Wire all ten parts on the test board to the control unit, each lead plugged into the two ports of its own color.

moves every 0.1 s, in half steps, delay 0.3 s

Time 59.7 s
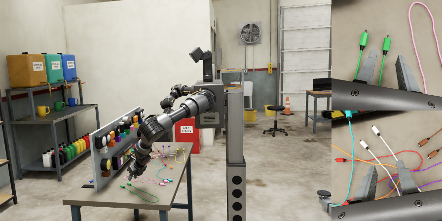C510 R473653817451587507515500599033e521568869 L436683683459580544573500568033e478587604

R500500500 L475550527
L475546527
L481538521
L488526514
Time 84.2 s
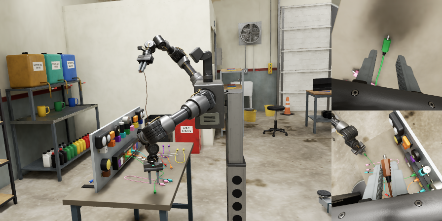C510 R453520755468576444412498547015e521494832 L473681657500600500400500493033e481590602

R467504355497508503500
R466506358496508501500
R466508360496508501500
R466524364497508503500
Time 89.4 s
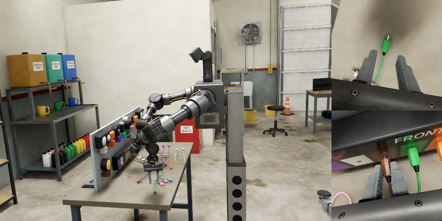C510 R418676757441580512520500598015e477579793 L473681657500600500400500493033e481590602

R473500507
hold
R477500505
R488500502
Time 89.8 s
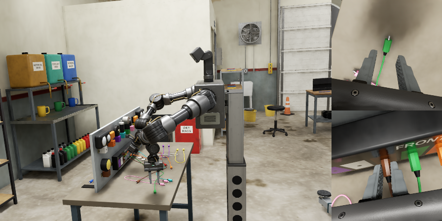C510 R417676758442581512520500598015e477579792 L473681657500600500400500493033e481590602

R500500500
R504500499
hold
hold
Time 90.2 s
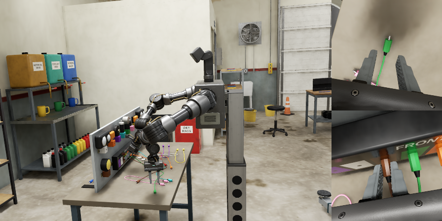C510 R417676758442581512520500598015e477579793 L473681657500600500400500493033e481590602

hold
hold
R502500499500500500512
hold
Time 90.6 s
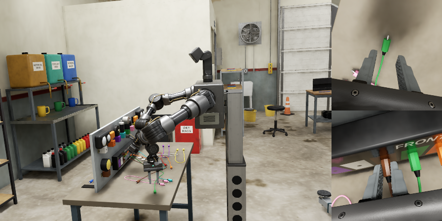C510 R417676758441580512520500598015e477579793 L473681657500600500400500493033e481590602

hold
hold
R510486499 L495500510498502501500e486494515
R527464498 L488498529496504501500e466490540
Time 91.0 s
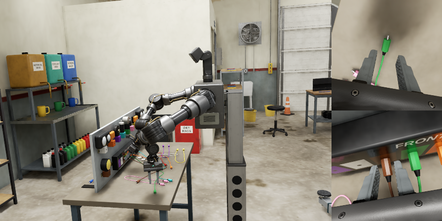C510 R417676757441580512520500598027e477579793 L473681657500600500400500493033e481590602

R550446513499500498500 L480496550490510503500e440480576
R572442542 L473494567483514507500e421472615
R585448572499498496506 L466492580476520510500e412464654
R588460592498498494500 L463490589469524510500e417456688
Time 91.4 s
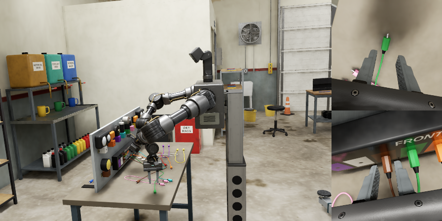C510 R419673757441580512520500598027e477577794 L472681659500600499400500494033e478589605

R586472605500498492500 L462490592465528509500e431444715
R585478610500498492500 L461490588463530510500e457438730
R584482608500496492500 L460490586461528508500e488454722
R584482608500496492500e562490631 L461490588461528508500e517470713
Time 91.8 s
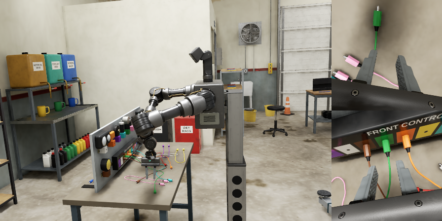C510 R435662768442581511519500598033e478567810 L466680673493599485400494507033e462582632

R584482608500498492500e579500637 L461492588464526505500e534492688
R582480608500498492500e590498633 L461494583468524504500
R578482601500498494500e595490617 L465504570473518502500
R570482589500498494500e600490603 L469516548479514500500
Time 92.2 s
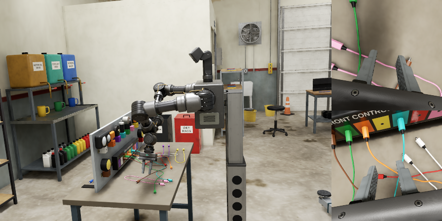C510 R449659786446583509517500599033e487561833 L459679688484592465403493525033e458573676

R558486572e591494582 L473524521487508500500e528546543
R542490554e577502564 L482528502494504500500
R526492536e556506543 L487522493496502501500
R511496515e527506521
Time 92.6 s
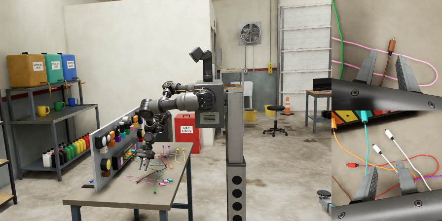C510 R466655809450586508515500599033e505560857 L450679705476582448409499541033e468577702

Re508504506
Le496498495
R500500500
hold
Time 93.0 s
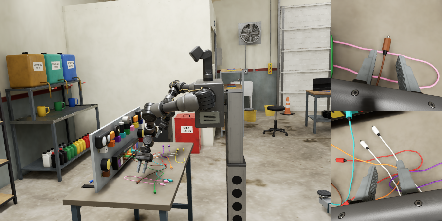C510 R473653817451587508515500599033e517561867 L448683705475580445410501543033e471583704

L497500497500500500494
L496518487
L490536474500502500500
L485546467
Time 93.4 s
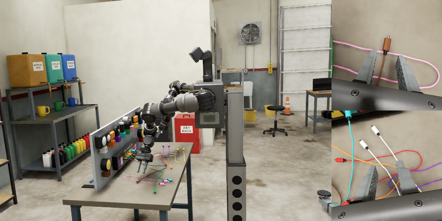C510 R473653817451587508515500599033e517562867 L448683705474580445410500543033e470583704

L483546467e497542465
L488536474e498538467
L492526482e499528477
L496512493e501510491
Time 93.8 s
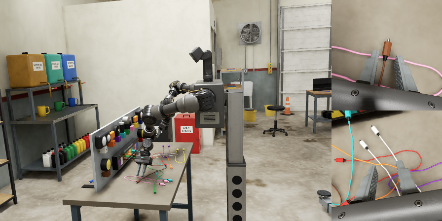C510 R473653818451587508515500599033e517562867 L446687702474580445410500543027e470587702

L499504498500500500480
hold
L500500500
hold
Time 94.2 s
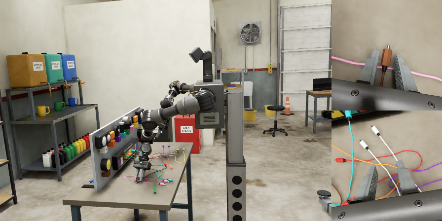C510 R473653817451587508515500599033e517562867 L444694697474580446410500544027e470593697

hold
hold
hold
hold
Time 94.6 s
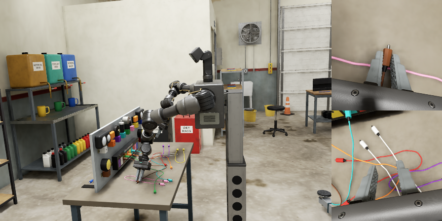C510 R473653817451587508515500599033e517562867 L444694697474580446410500544015e470593697

L502474499504502499500
L508446498509506495500
L518426492517514488500
L538424486526524481500
L564424478531536478500
L587428469530546476500
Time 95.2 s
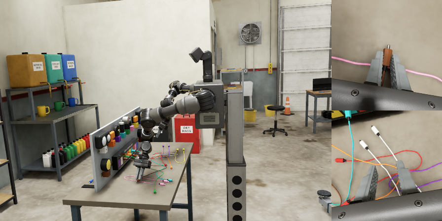C510 R473653818451587508515500599033e517562867 L444690697474581448411500545014e467588694

L603432459526556477500e480426383
L599438454519562479500
L557450455512562486500
L500466460506558494500
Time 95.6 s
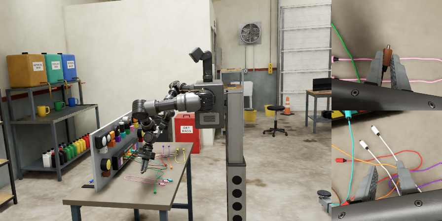C510 R473653817451587508515500599033e517562867 L456675693476592470424501565014e457570672

L446486475503554501500
Re502500499 L415500489500552508500e510508419
Re500498500 L395510500498550515500e513528429
L390512505498550521500
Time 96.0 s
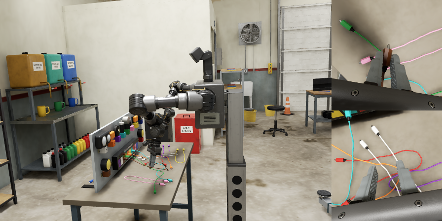C510 R473653817451587508515500599033e517562867 L468665686477597488452500588014e456561652

L385514507499548530500
L383516508501546535500
L382520510502538539500
L382526512502532541500e522560455
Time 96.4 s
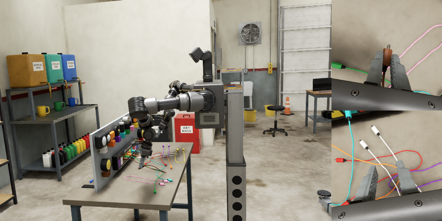C510 R473653817451587508515500599033e517561867 L448666684467594498489498599014e459564637

L391532513501520529500e512556479
L407536512500508515500e502542512
L427526515
L450514514
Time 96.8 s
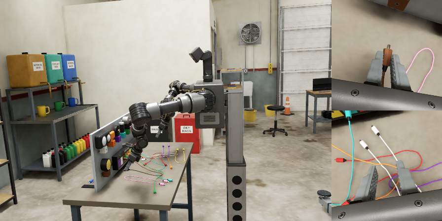C510 R473653817451587508515500599033e517561867 L425670686446583510517499599014e462572628

L474504510
L491500505
hold
hold
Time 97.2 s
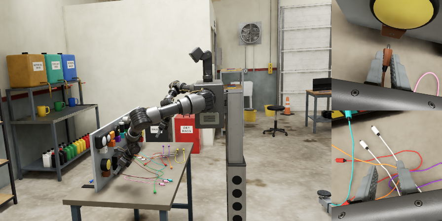C510 R473653817451587508515500599033e517561867 L409675689441580512520500598014e462578631

L500500500
L496500501
L490500503
L487500504
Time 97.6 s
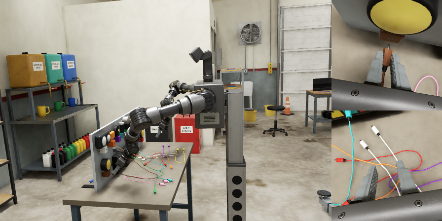C510 R473653817451587508515500599033e517561867 L408675689441580512520500598014e461578632

L484500503
L482500504
L482500504501500502500
L477500505
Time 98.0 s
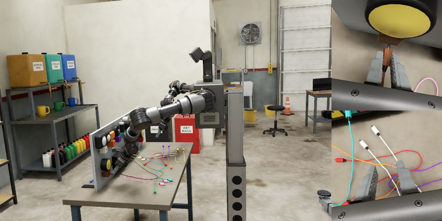C510 R473653817451587508515500599033e517561867 L407675690441580512520500598014e461578633

L468500506
L464500507
L466498506
L466496506
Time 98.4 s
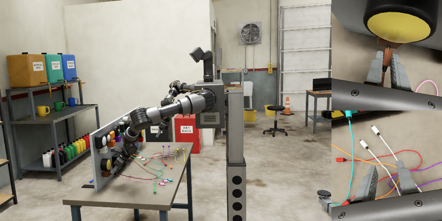C510 R473653817450586508515500599033e517561866 L405675690441580512520500598014e461579634

hold
L475494506
L489494504
L494494502
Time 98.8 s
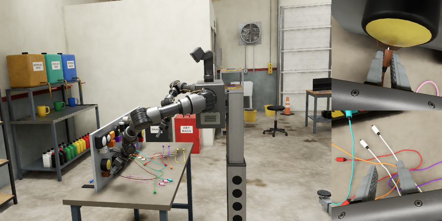C510 R474653817450586508515500599033e517561866 L404676690443582512521500598014e461579636

L496496501
hold
hold
hold
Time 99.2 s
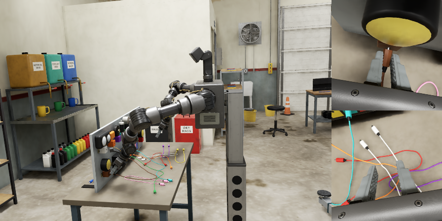C510 R473653817451587508515500599033e517561867 L404676690442581512521500598014e461579635

L490498503500500494500
L485500505498500486500
L475500506
L465500509
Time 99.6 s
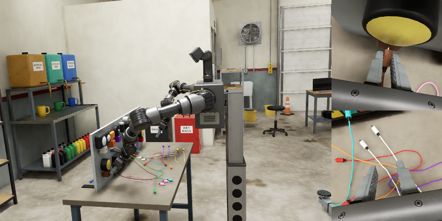C510 R473653817451587508515500599033e517561867 L404676690441580512521500598014e461579635

L463500508
L461500508502498506500
hold
R492504502 L467498508502498508500
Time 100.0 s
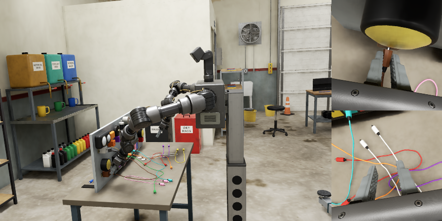C510 R474653817450586508515500599033e517561866 L404676690448585511521500598014e460578638

L485498505
L501496502
R494502500 L502496499
L503498501
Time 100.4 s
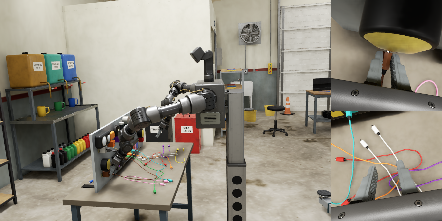C510 R474653817450586508515500599033e517561866 L403676690450586510521500598014e460578639

hold
hold
hold
L500500500500500500500
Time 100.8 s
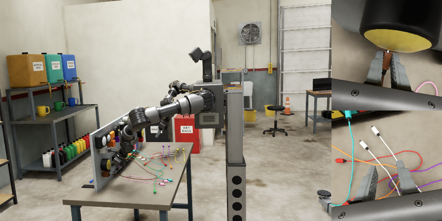C510 R472653817451587508515500599033e517561867 L403676690447584511520500598014e460578637

hold
hold
hold
L502500499500500500510
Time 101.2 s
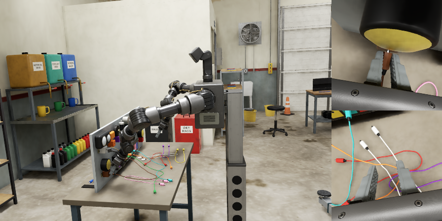C510 R473653817451587508515500599033e517561866 L403676690447584511520500598014e460578637

L502500499500500500504
hold
hold
R503500501 L502500499
L504502501
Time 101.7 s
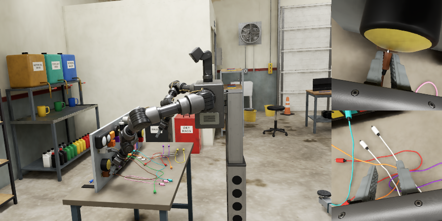C510 R473653817451587508515500599033e517561866 L403676690447584511520500598014e460578637

L506504500
hold
hold
L502500499500500500490
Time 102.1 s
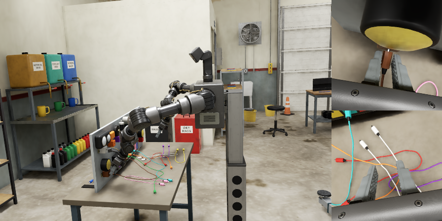C510 R473653817451587508515500599033e517562867 L403676690447584511520500598018e460579637

hold
hold
hold
hold
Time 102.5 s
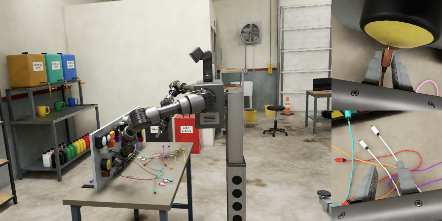C510 R473653817451587508515500599033e517562867 L404677690447584511520500598018e460579636

hold
L494502502
L487504504
L477504505
L466504506
L463504508
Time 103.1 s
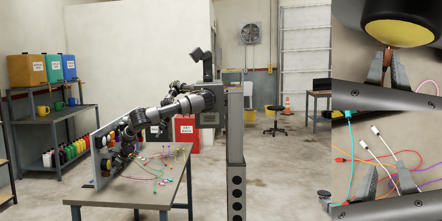C510 R473653817451587508515500599033e517561867 L404677690447584511520500598014e461579636

L461502508
hold
L469502508
L487500504
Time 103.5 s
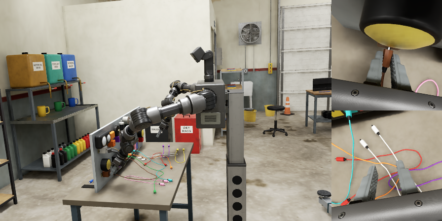C510 R474653817450586508515500599033e517562867 L404677690449585510520500598015e460579638

L501500502
L504500501
hold
R502498499 L502500499
